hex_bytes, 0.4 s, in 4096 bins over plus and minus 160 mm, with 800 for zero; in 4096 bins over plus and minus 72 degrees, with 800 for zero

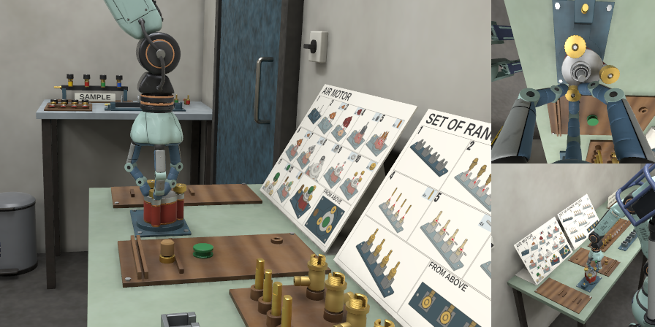R -154 289 1042, 0 100 0, 97 0 -24, 18, tips 0 -17 145, 16 8 145, -14 10 145. Base. Camera 364, 1 22 98, 100 -4 0

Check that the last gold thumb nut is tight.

8088008038017FF8D7DD78008008008008008007F37F780C800800800
